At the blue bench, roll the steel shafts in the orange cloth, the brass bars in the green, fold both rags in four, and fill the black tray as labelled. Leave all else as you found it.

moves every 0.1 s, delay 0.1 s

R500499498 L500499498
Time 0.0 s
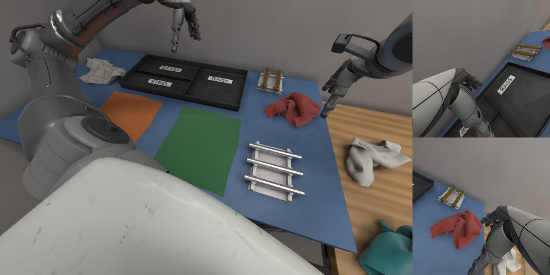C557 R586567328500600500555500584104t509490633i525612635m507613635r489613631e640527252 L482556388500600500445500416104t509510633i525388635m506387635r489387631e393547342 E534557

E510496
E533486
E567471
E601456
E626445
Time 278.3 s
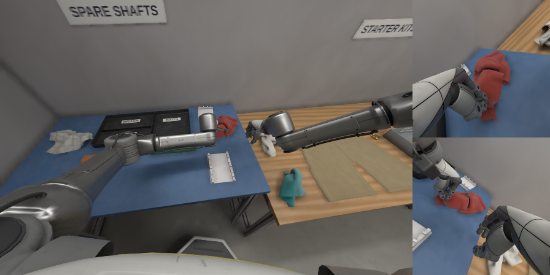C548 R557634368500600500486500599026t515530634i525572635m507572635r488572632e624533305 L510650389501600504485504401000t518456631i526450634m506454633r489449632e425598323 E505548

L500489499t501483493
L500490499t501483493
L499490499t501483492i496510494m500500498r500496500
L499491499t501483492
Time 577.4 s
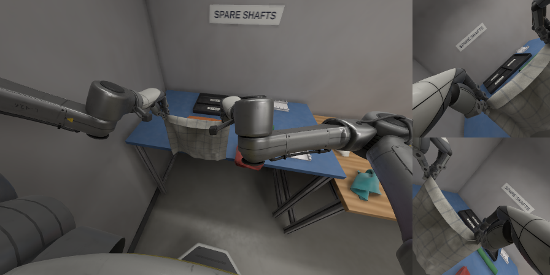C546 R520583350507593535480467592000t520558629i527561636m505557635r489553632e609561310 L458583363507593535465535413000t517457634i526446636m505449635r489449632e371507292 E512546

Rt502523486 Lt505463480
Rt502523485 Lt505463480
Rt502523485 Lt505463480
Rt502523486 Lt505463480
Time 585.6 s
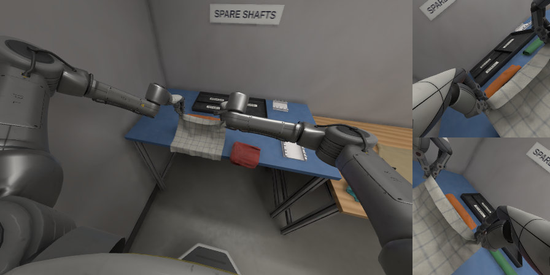C546 R524622400503599514484487598000t520558629i527561636m505557635r489553632e597574312 L463622415503599514460514409000t517457634i526446636m505449635r489449632e397530329 E512546

Rt502523486 Lt505463480
Rt502523486 L501498499t505463480
Rt502523486 Lt505463480
Rt502523485 Lt505463480
Rt502523485 Lt505463480
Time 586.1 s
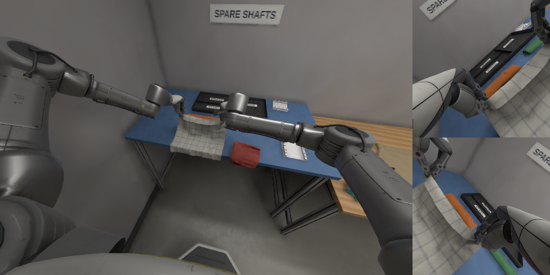C546 R524622401503599514484487598000t520558629i527561636m505557635r489553632e597574312 L463622415504599514460514409000t517457634i526446636m505449635r489449632e397530329 E512546

Rt502523485 Lt505463480
R501499497499500500500t502523486 L500499498499500500500t505463480
R500500496t502523486 L500500496t505463480
R500502494499501501500t502523486 L500502494499499501500t505463480
R499504492t502523486 L498504491t505463480
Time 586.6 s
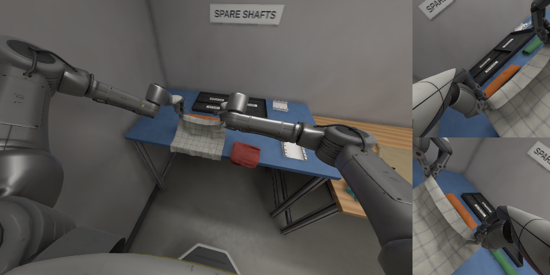C546 R524622400503599513484487598000t520558629i527561636m505557635r489553632e597574312 L463622415504599513460514409000t517457634i526446636m505449635r489449632e398530329 E512546

R498505489499502500500t502523485 L498505489499498500500t505463480
R497507486499502500500t502523485 L497506486498498500500t505463480
R497508483498502501500t502523485 L496507484t505463480
R497507482498501501500t502523486 L496507482498499501500t505463480
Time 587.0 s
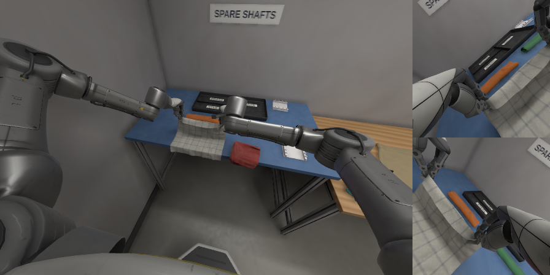C546 R523626395503599511487489599000t520558629i527561636m505557635r489553632e598577311 L461625410503599511463511408000t517457634i526446636m505449635r489449632e395531328 E512546

R497506481498501501500t502523486e502503498 L496507481498499501500t505463480
R496506480498500500500t502523486 L496505481498500500500t505463480
R496506480498500500500t502523486 L495505480498500500500t505463480
R496506481498500501500t502523485 L495506480498500500500t505463480
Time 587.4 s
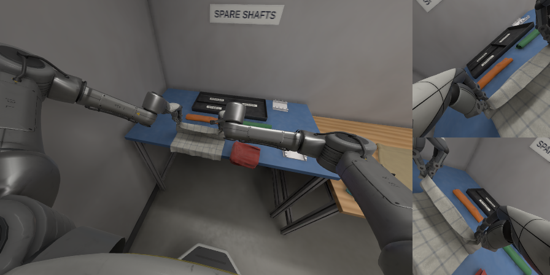C546 R521629387502600509488492599000t520558629i527561636m505557635r489553632e599579310 L459628402502600509463509407000t517457634i526446636m505449635r489449632e391532326 E512546

R496507481498500501500t502523485 L496507480498500501500t505463480
R497508481498500500500t502523485 L497508481498500501500t505463480
R497510481498500500500t502523486 L497509482498500501500t505463480
R496510482498500501500t502523486 L497511482498500500500t505463480
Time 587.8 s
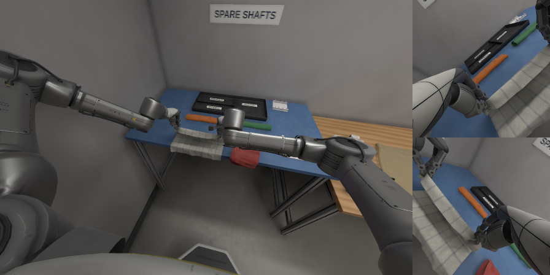C546 R519632380501600506488494599000t520558629i527561636m505557635r489553632e600583308 L457632395501600506463506407000t517457634i526446636m505449636r489449632e388533324 E512546

R496511483498500501500t502523486 L496512483498500500500t505463480
R496512484498500500500t502523486 L497512484t505463480
R497513485t502523485e499506498 L497512485499500501500t505463480
R498513486499500500500t502523485 L498513486t505463480
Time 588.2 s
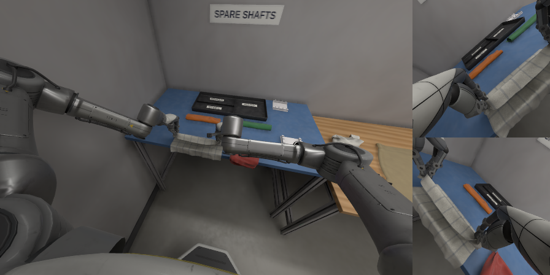C546 R517637374501600504488496599000t520558629i527561636m505557635r489553632e601586306 L456637389501600504464504407000t517457634i526446636m505449636r489449632e385537322 E512546

R499514487t502523485 L498514487499500500500t505463480
R498515488t502523486 L498514488t505463480
R498515489t502523486 L498514489t505464480
R498514490t502523486 L498514490t505464480
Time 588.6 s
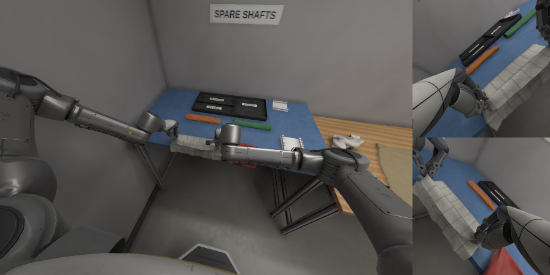C546 R516643370501600503488497599000t520558629i527561636m505557635r489553632e601589305 L455643384501600503464503407000t517457634i526446636m505449636r489449632e384540321 E512546

R499513491t502523486 L499514491t505464480e501510502
R500512493t502523485 L499513492t505464480
R500512494t502523485 L500512494t505464480
R500511495t502523486 L500511495t505463480
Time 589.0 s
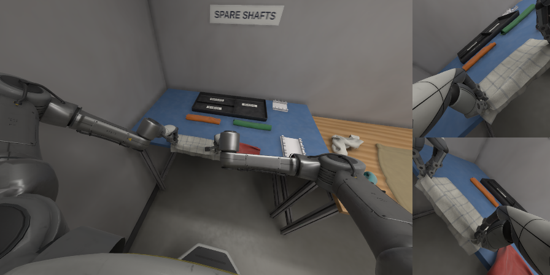C546 R516650367501600503488497599000t520558629i527561636m505557635r489553632e600594302 L454650381501600503464503407000t517457634i526446636m505449636r489449632e383546321 E512546

R499509496t502523486 L500508496t505463480
R500507497t502523486 L499506497t505463480
R500505497t502523486 L500504498t505463480
R501503498t502523485 L500503498t505463480
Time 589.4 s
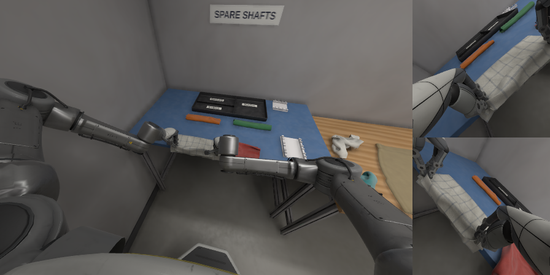C546 R516653366501600503488497599000t520558629i527561636m505557635r489553632e600597301 L454653380501600503464503407000t517457634i526446636m505449636r489449632e383549321 E512546

Rt502523485 L501501498t505463480
Rt502523486 Lt505463480
Rt502523486 Lt505464480
Rt502523486 Lt505464480
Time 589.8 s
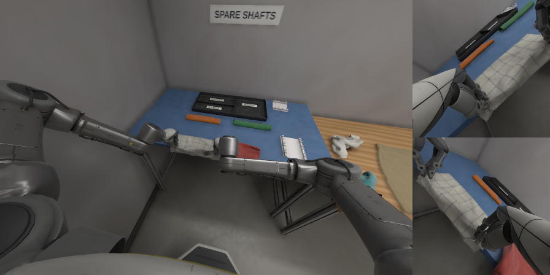C546 R516653366501600503488497599000t520558629i527561636m505557635r489553632e600597301 L454653380501600503464503407000t517457634i526446636m505449636r489449632e383549321 E512546

Rt502523486 Lt505463480
Rt502523485 Lt505463480
Rt502523485 Lt505463480
R501499499t502523486 Lt505463480
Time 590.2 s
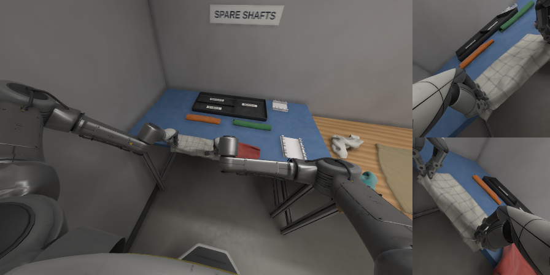C546 R516653366501600503488497599000t520558629i527561636m505557635r489553632e600597301 L454653380501600503464503407000t517457634i526446636m505449636r489449632e383549321 E512546

Rt502523486 Lt505463480
Rt502523486 Lt505463480
Rt502523486 Lt505463480
Rt502523485 Lt505463480
Rt502523485 Lt505463480
Rt502523486 Lt505464480
Rt502523486 Lt505464480
Rt502523486 Lt505464480
Rt502523486 Lt505464480
Rt502523485 Lt505463480
Rt502523485 Lt505463480
Rt502523486 Lt505463479
Rt502523486 Lt505463479
Rt502523486 Lt505463479
Rt502523486 Lt505463479
Rt502523485 Lt505463479
Rt502523485 Lt505463479
Rt502523486 Lt505463480
R501498499t502523486 L501498499t505463480
R501496500t502523486 L501496500t505463479
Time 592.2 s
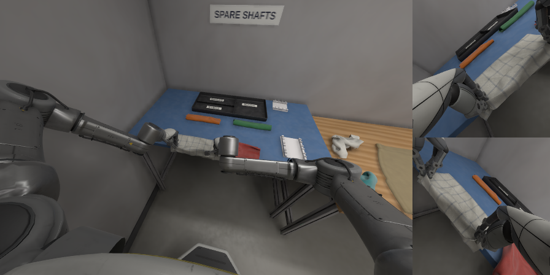C546 R516653366501600503488497599000t520558629i527561636m505557635r489553632e600597301 L454653380501600503464503407000t517457634i526447636m505448636r489449632e383549321 E512546

R501493501t502523486 L500492501t505463479
R501489503t502523485 L500488503t505463479
R501485505t502523485e500489507 L501485505t505463479
R501482507t502523486e500486509 L502482507t505463479
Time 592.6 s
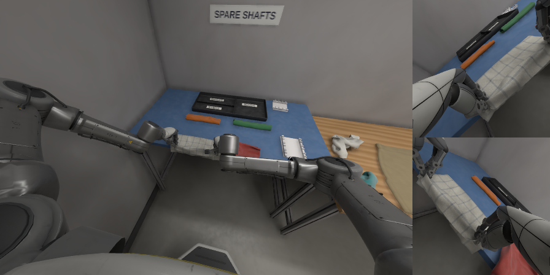C546 R516650367501600503488497599000t520558629i527561636m505557635r489553632e600594302 L454650381501600503464503407000t517457634i526447636m505448636r489449632e383546321 E512546

R502480508t502523486 L502480508t505463480
R502480510t502523486 L503479510t505463480
R503480511t502523486 L504480511t505463479
R504481512t502523485 L504481512t505463479
